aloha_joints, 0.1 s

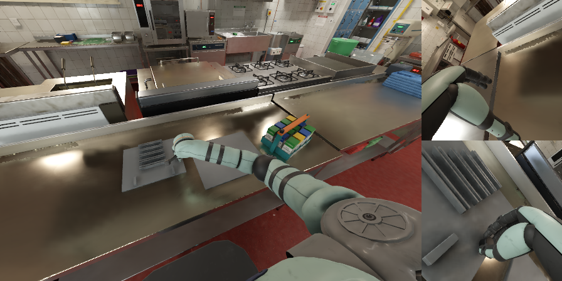R joints 50 26 -49 88 49 -88 77, 549 -58 22, 0 0 -100, 99 13 0, 10, tips 13 29 105, 18 52 104, 3 51 103. L joints 130 113 -113 111 -133 95 -148, 420 504 335, 0 0 -100, -77 -64 0, 81, tips 13 10 103, 18 -89 104, 3 -90 105. Torso joints 297. Base. Head -22 41. Camera 109 -30 568, 65 -28 -71, -37 -93 3
[2.269, 1.966, -1.965, 1.930, -2.315, 1.657, -2.577, 1.00, 0.013, 0.010, 0.103, 0.018, -0.089, 0.104, 0.003, -0.090, 0.105, 0.880, 0.449, -0.863, 1.537, 0.849, -1.527, 1.349, 0.12, 0.013, 0.029, 0.105, 0.018, 0.052, 0.104, 0.003, 0.051, 0.103, 0.297, 0.000, 0.000, 0.000, -0.384, 0.716]

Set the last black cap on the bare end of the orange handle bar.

[2.269, 1.966, -1.965, 1.930, -2.315, 1.657, -2.577, 1.00, 0.013, 0.010, 0.103, 0.018, -0.089, 0.104, 0.003, -0.090, 0.105, 0.883, 0.450, -0.858, 1.545, 0.858, -1.542, 1.353, 0.00, 0.013, 0.043, 0.101, 0.018, 0.046, 0.103, 0.004, 0.045, 0.100, 0.297, 0.000, 0.000, 0.000, -0.381, 0.716]
